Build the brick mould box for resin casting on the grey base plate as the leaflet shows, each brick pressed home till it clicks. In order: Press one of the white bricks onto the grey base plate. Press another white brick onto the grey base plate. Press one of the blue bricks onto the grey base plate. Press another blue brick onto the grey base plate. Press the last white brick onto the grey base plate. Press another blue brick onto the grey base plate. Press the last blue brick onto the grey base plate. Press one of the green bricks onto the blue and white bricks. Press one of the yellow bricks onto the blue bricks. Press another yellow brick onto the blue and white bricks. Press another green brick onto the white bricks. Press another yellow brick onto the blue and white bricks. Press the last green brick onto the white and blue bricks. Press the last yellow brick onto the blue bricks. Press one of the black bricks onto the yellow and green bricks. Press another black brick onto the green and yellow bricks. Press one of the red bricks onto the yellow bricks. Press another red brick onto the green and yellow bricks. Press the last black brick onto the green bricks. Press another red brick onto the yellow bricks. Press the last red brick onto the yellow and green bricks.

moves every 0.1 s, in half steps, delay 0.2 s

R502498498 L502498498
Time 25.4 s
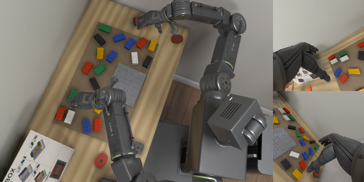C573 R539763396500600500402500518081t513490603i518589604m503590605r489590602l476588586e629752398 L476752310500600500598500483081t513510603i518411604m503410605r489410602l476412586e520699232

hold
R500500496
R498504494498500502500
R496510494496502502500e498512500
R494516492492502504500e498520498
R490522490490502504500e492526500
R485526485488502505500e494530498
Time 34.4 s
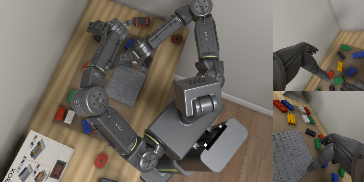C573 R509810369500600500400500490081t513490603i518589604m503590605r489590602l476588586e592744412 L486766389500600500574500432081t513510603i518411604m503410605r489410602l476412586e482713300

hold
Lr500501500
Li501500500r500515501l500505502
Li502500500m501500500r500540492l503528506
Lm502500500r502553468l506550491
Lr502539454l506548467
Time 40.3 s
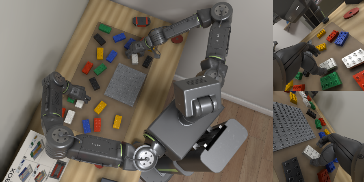C573 R528824390500600500400500491050t513508605i520571606m505571605r492533555l482533550e619753411 L461819328501600500402501522051t513492605i520429606m505429605r492466556l482467550e455744272

hold
hold
hold
hold
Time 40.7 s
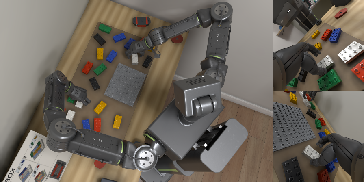C573 R528824390500600500400500490050t513508605i520571606m505571605r492533555l482533550e619753411 L461823328500600499406500533051t513492605i520429606m505429605r492466556l482467550e456744277

hold
hold
L502498498
R500498500
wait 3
R502516498t500502500i500498500m500498500 L502504500t500498500i500501500m500502500
R502530498t500504500i500496500m500495500 L504508502502502500500t500496500i500504500m500505500
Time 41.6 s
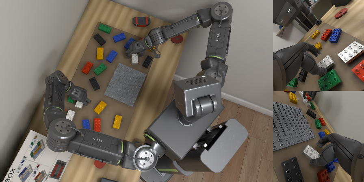C573 R528824391500600500400500490050t513508605i520571606m505571605r492533555l482533550e619753411 L461823328500600499406500533051t513492605i520429606m505429605r492466556l482467550e456744277

R502534498i500496500 L504510504
R500526498t500504500i500495500m500495500 L502510502t500496500i500504500m500505500
Rt500504500i500495500m500495500 L502514500t500499500i500501500m500501500
Rt500504500i500495500m500495500 L502518498t500495499i500503499m500503499r500500499
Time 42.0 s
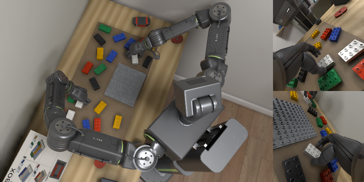C573 R528828391500600500400500491043t513511605i520567606m505567605r492533555l482533550e618754411 L461825329500600500406500534044t513489605i520432606m505433605r492466556l482467550e456745277

Rt500504500i500495500m500495500 L502514496t500499500i500502500m500501500
Rt500504500i500494500m500495500 L502510496t500496500i500502500m500503500
Rt500504500i500494500m500495500 L502508498t500491499i500505500m500505499r500499498l501500499
Rt500505500i500494500m500495500 L502512498t499500500i500501500m500499500r500500501l501500501
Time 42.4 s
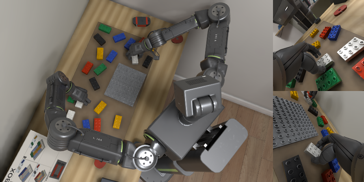C573 R528829391500600500400500490032t513516605i520561606m505561605r492533555l482533550e617755412 L461827329500600500406500534038t513486604i520435605m505436605r492466555l482467550e456746278

Rt500502499i500498499m500499499 Lt500502500m500498500r500500501
Rt500508499i500496499m500497499 Lt500505500
Rt501514497i499494498m500495498r500500498l500500498 Lt500502500
Rt501517496i499492498m500493498
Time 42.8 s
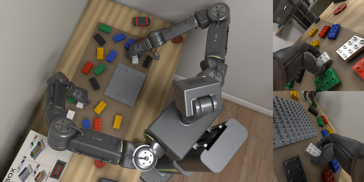C573 R528829391500600500400500490029t513516605i520558606m505558605r492533555l482533550e617755412 L462829329500600500406500534036t513484604i520436605m505436605r492466556l482467550e456747278

Rr500500497
Rt501516496i499491498m500492497l501500498
R502494498r500500498 Lt500495500i500505500m500504500
R502486498r500500498l501500498
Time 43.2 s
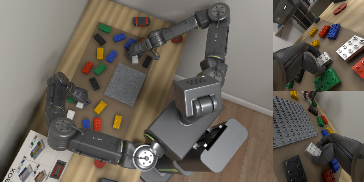C573 R528829391500600500400500490027t513518604i520558605m505558605r492533553l482533548e617755412 L462829329500600500406500534037t513486604i520436605m505436605r492466556l482467550e456748278

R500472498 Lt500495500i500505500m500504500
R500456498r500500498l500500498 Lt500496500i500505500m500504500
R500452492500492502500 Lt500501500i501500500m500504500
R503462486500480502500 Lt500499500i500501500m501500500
